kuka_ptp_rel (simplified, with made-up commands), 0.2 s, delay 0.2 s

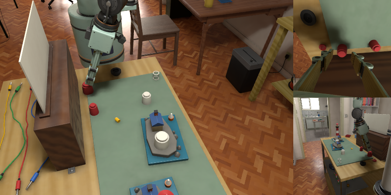R joints -5 35 140 -59 24 -12, 490 -81 105, -9 -36 -93, 97 -26 0, 66. Torso joints 154. Camera 1282 -59 696, -69 20 -69, 27 96 0

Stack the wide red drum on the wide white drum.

PTP_REL {A1 0.92, A2 2.35, A3 0.43, A4 -7.03, A5 -1.13, A6 6.63}
